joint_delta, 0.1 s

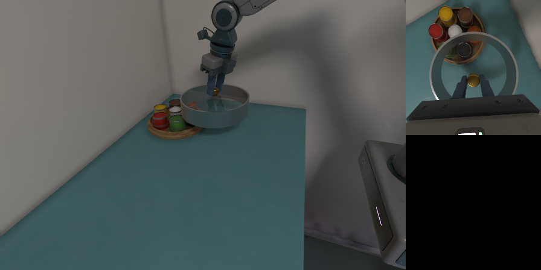R joints 12 27 9 92 -11 49 24, 637 -72 1018, 22 -9 -97, -38 -93 0, 29. Torso joints 500. Base. Camera 402 565 1294, 34 -76 -55, -92 -38 -5

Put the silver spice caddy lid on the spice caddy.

R493581508363487552502491
